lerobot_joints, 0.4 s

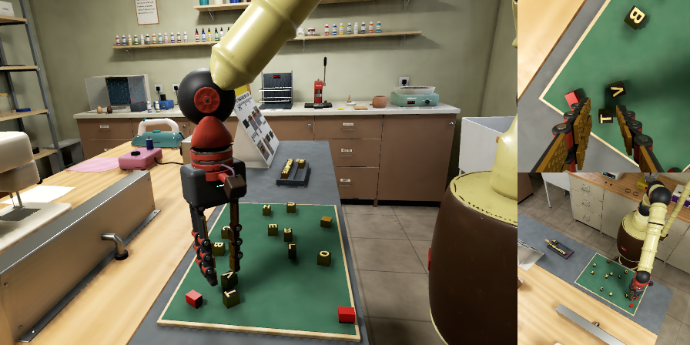R joints -36 23 32 80 1 44 68, 529 371 77, -1 0 -100, -53 -85 0, 35. Torso joints 255. Base. Camera 246 771 400, 43 -84 -32, -89 -45 -4
{"j1.pos": -36.4, "j2.pos": 23.5, "j3.pos": 31.9, "j4.pos": 80.1, "j5.pos": 0.5, "j6.pos": 44.3, "j7.pos": 67.8, "grip.pos": 27, "t1.pos": 255.0, "forward.pos": 0.0, "left.pos": 0.0, "turn_left.pos": 0.0}

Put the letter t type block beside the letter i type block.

{"j1.pos": -36.6, "j2.pos": 23.2, "j3.pos": 32.1, "j4.pos": 80.5, "j5.pos": 0.5, "j6.pos": 44.0, "j7.pos": 68.1, "grip.pos": 27, "t1.pos": 255.0, "forward.pos": 0.0, "left.pos": 0.0, "turn_left.pos": 0.0}
